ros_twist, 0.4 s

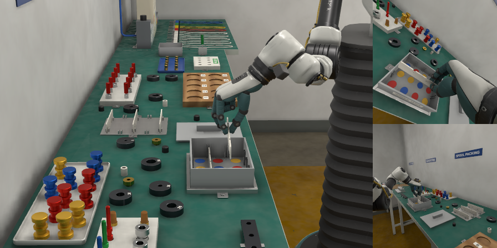R 570 -328 108, 3 -9 -100, 40 -91 9, 0, tips 14 39 124, 23 53 125, 6 53 125, -10 43 56, -22 42 51. Base. Camera 1681 34 551, -86 -37 -35, -39 92 0

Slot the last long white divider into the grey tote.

twist: {linear: {x: 0.003, y: 0.007, z: -0.017}, angular: {x: 0.00, y: 0.00, z: 0.00}}
gripper: {position: 0.000}
thumb: {thumb_x: 0.000, thumb_y: 0.000, thumb_z: 0.000}
index: {index_x: 0.000, index_y: 0.000, index_z: 0.000}
middle: {middle_x: 0.000, middle_y: 0.000, middle_z: 0.000}
ring: {ring_x: 0.000, ring_y: 0.000, ring_z: 0.000}
little: {little_x: 0.000, little_y: 0.000, little_z: 0.000}
cmd_vel: {linear: {x: 0.000, y: 0.000}, angular: {z: 0.000}}
